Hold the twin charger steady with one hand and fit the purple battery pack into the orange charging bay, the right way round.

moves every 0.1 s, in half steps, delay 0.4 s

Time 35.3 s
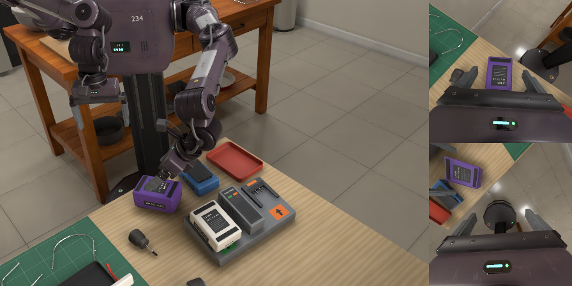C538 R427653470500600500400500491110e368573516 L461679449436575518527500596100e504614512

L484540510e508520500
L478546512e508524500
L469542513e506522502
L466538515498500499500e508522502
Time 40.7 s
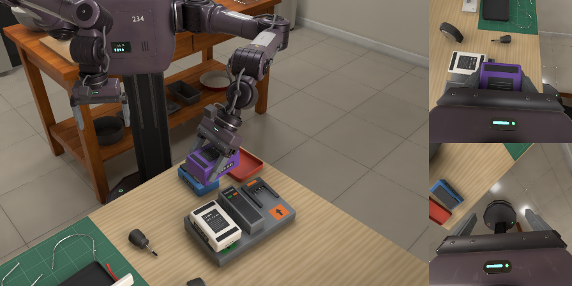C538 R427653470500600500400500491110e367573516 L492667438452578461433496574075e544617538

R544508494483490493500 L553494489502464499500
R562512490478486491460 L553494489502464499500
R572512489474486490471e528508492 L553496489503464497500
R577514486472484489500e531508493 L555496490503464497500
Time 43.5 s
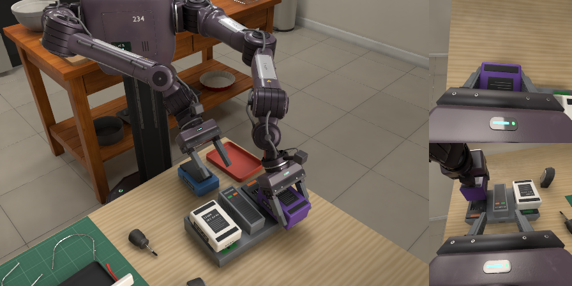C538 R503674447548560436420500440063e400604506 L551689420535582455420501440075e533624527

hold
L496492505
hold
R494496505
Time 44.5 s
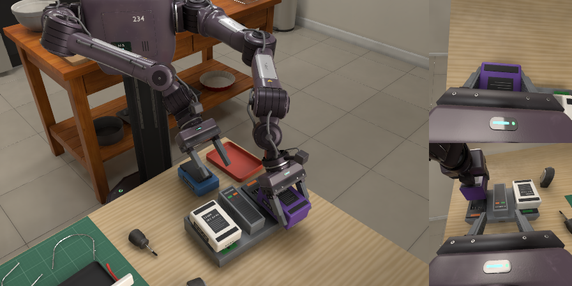C538 R503674447548560436420500440063e399604506 L551689420534583455420500440075e532624526

R508538488
R518542476
R524540468e540558512
R526534468e542564513
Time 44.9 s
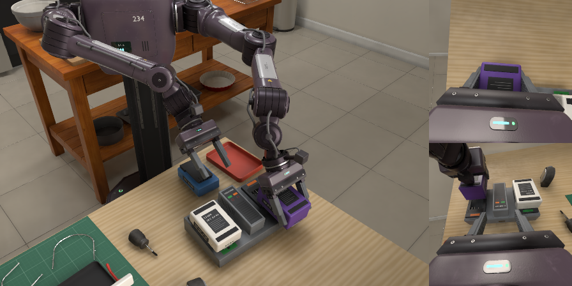C538 R503676447548560436420500440063e399605505 L551688420534583455420500440075e532624526

R518526474e535554515
R512516483e529542515 Le488492490
R502506492e518528510
R498500501
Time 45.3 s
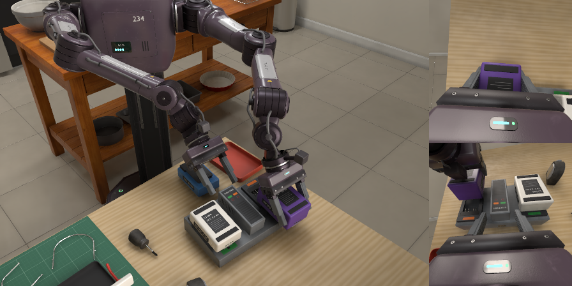C538 R508686441548560437420500440063e404615506 L551689420534583455420500440075e532624526

hold
R497494503500500500460
R497496503500500500460
R497498503500500500460
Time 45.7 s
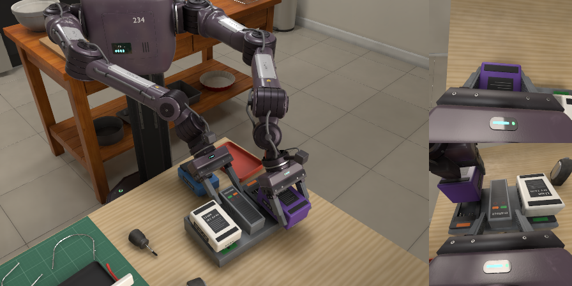C538 R511690437548560436420500440063e409623508 L551689420534583455420500440075e532624526

hold
hold
R494496505498500499460
R494496505498500499490
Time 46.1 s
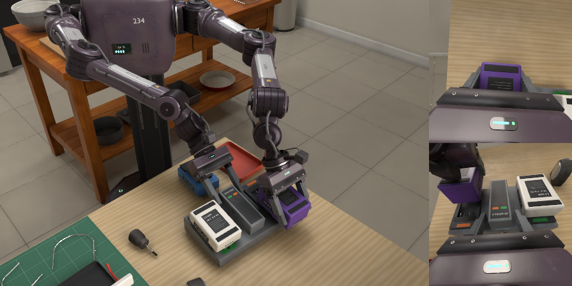C538 R511689437548560436420500440063e409624508 L551689420534583455420500440075e532624526

R494496505498500499490
R494496505498500499490
hold
hold
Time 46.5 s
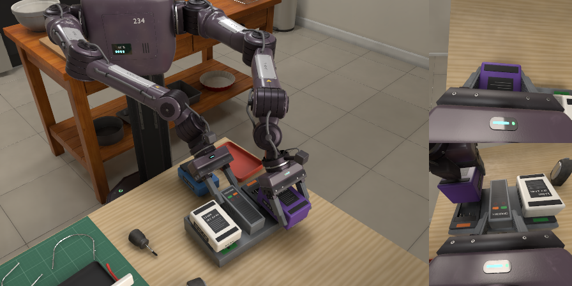C538 R511689437548560436420500440048e409624508 L551689420534583455420500440075e532624526

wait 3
Re498524501
Re494542500
R495498503500500500500e493546504
Re498546506
Re498544508
Re497544510
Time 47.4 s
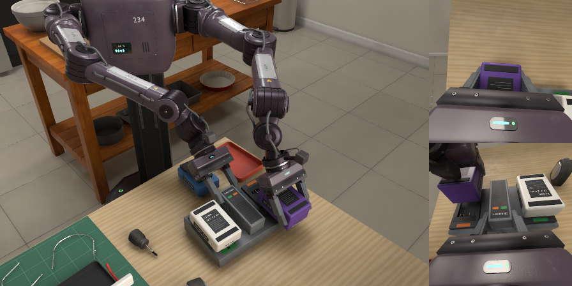C538 R511689437548560436420500440048e408625508 L551688420534583455420500440075e532623526

Re500542513
Re504540514
Re504534514 L496496505
R495500503 L499500504
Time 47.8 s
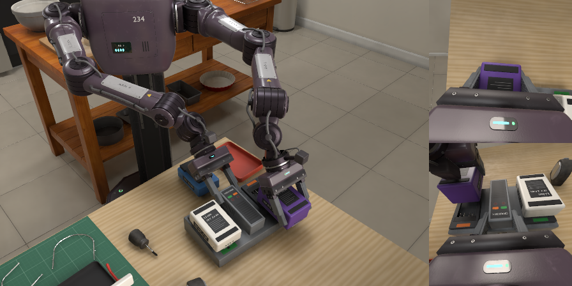C538 R511689437548560436420500440048e405635508 L551689420534583455420500440075e532623526

L496504505
R495502503 L493504510500500500500
R495504503 L492500514
L489496515
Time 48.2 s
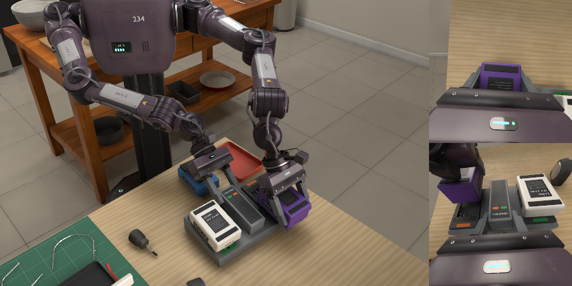C538 R511689437548560436420500440048e404643510 L551689420534583455420500440075e532623526

R495506503 L486494519
L485492523
L482492524
L481492528502500501500
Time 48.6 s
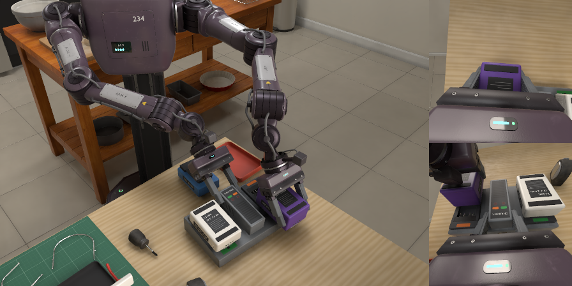C538 R511689437548560436420500440048e404644510 L550691421534582454420500440075e533624527

L479492529
R496506501 L479490527
R498506499 L482490526
R499506498500502500500 L482492524504500501500
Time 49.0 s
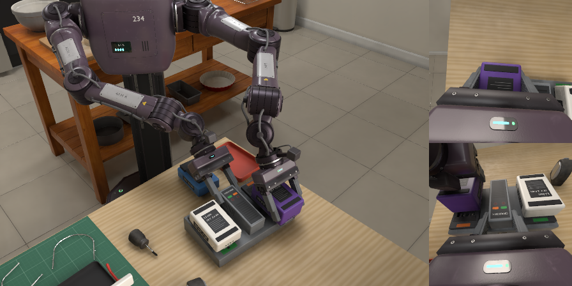C538 R511689437548560436420500440048e404644510 L547690425534582455420500440075e537625530

R500506494500504500500 L479492527
R500506492 L477492528503500503500
R502506488 L475492528
R503504484500510500500 L473492527
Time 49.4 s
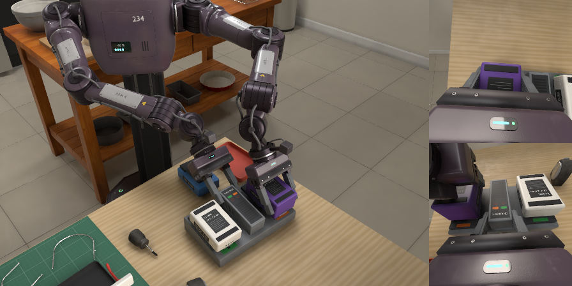C538 R511689437549560436420500439048e404644510 L544689430535582455421500439075e540625533

R503504482 L473496525502504501500
R503504484499512498500 L473492519
hold
L478494512
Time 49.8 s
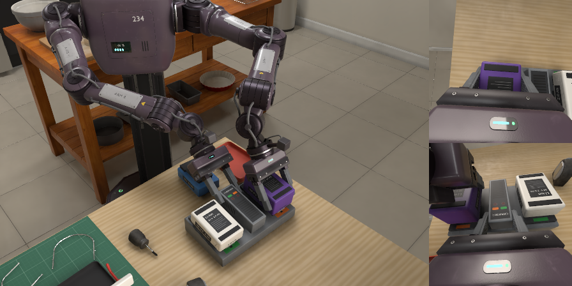C538 R511689437550561438422500438049e404644510 L543689433536582456422500437075e541625535

hold
R502502488
L477494514503506503500
L477494514503504503500
L477494514504502501500
R502502486499512498500 L477494514502502501500
L478494512502502501500
hold
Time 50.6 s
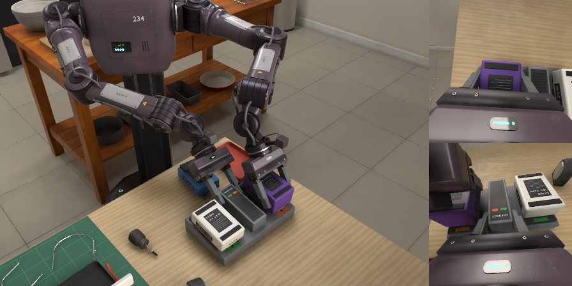C538 R511690437549561437421500438049e405644510 L542689434537582457424500436075e542625535

hold
R499502491499508498500 L483494507502502501500
R497502495499506498500 L489494507
R498502501501502498500 L494494505500500500500
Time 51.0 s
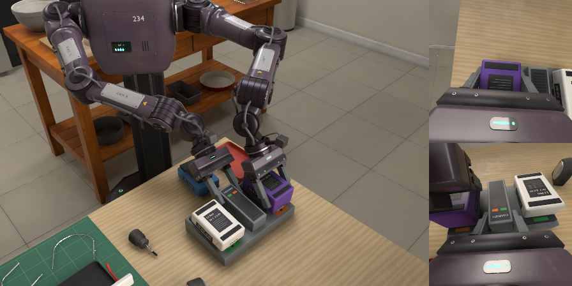C538 R511690437548561437421500439050e405644511 L542689435537582457424500435075e541625535

R494502505500502500500 L499496502
R494502505500502500500 L501496502
hold
hold
R494502505500504500515 L499494504
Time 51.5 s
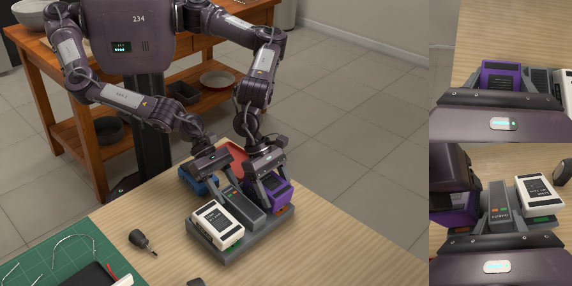C538 R512690437549561438422500438050e404644510 L542689435537583457424500435075e542625535

R492500506 L496494505
R488492511
R482480519
R474458532 L498494506
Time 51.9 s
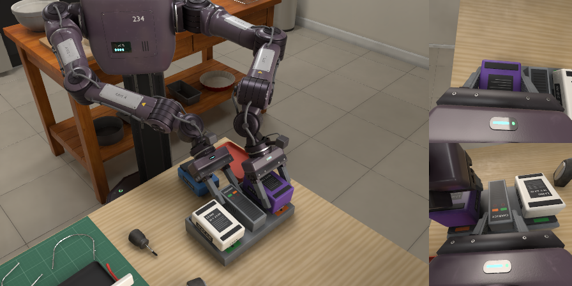C538 R512690437550561438422500437049e404644510 L542689435537583458424500435075e541625535

R471442541
R471430541
R474424538
R477424535e490486493 L501494498502508501500
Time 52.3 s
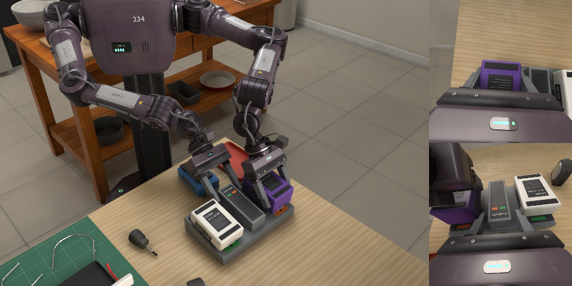C538 R508685440549561438422500438064e398645508 L542689435537583457424500435075e542625535

R478428531 L504494489500516500500
R485444523 L509490478498524499500
R491466516 L511490470500532500500
R495484509 L508490467500536500500e494490494
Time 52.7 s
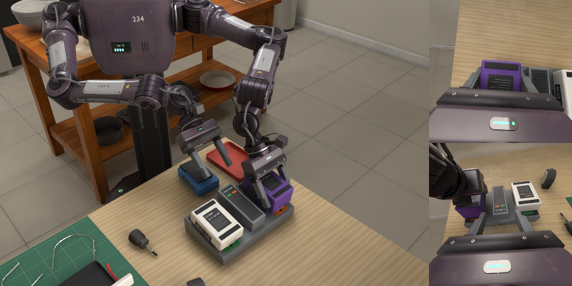C538 R503672447549561437421500438064e393645507 L542689435537583457424500435075e542625535

L506490466499536498500
R497496503 L500490466498538499500
L499492468500538500500
L499492470500538500500
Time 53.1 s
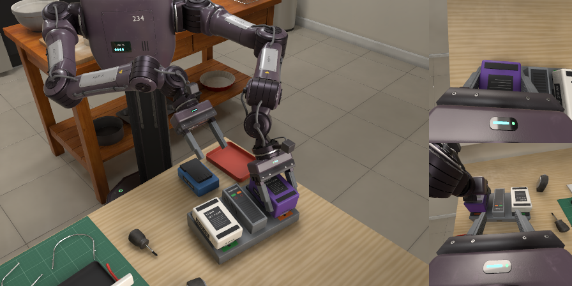C538 R500662451549561437421500438064e392644506 L545689430529583452414500449075e542625536

L497494470498540499500
L496496474498534501500
L497496482498524501500
L497496491498518501500
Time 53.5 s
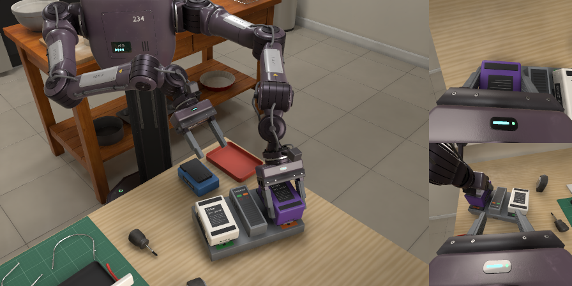C538 R500661451549561437421500438064e392644506 L546689421515583447404501473075e540623533

hold
hold
L496496505
R499498502498500499492
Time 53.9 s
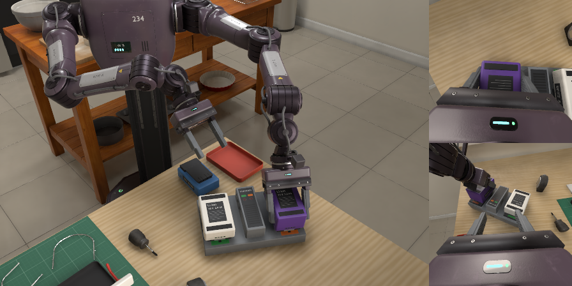C538 R500661451549561437421500438064e392644506 L546689417507583445401500488075e537623530

R506504500494494500500
R516510496489488501500
R523518492483482501500
R528522492479476502500
R530524492476474503500
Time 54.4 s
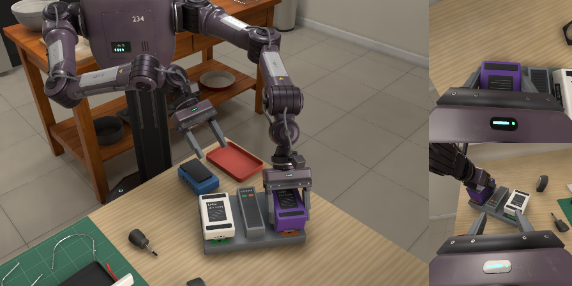C538 R500662451549560437421500438064e392644506 L546689416506583444401500489075e537623530

R531522493477474501500
R532524491477474501500
R532524491477476501500e515490500
R533530489479478500500e526494504
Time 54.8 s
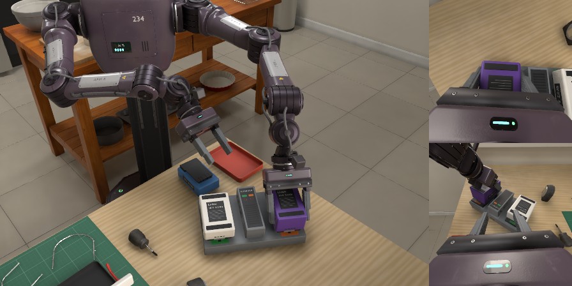C538 R506666449556554437430491429056e389642505 L546689416506583444401500489075e537623530

R532534485483482501500
R525536478490490499500
R519536479496496499500
R513530483
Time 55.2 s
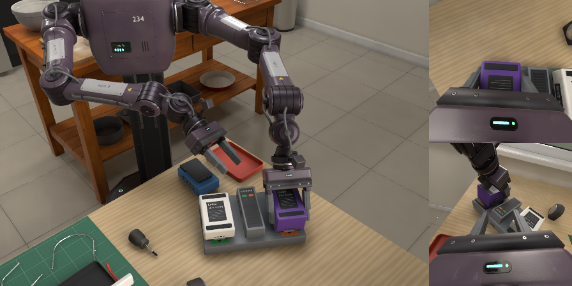C538 R514672447567544441445476420056e390640504 L546689416506583444401500489075e537623530

R509520490
R504512495
R498506499
R496504501
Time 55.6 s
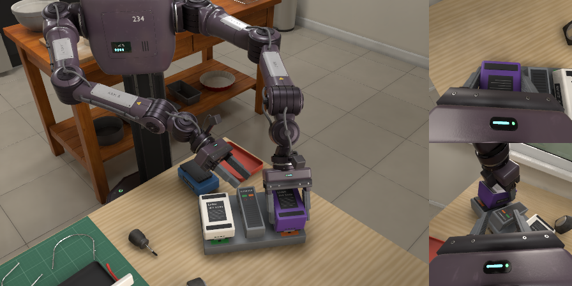C538 R520680442572539443452469418056e397641507 L546689416506583444401500489075e537623530

R498504501500500500491
R498502501
R498502501
hold
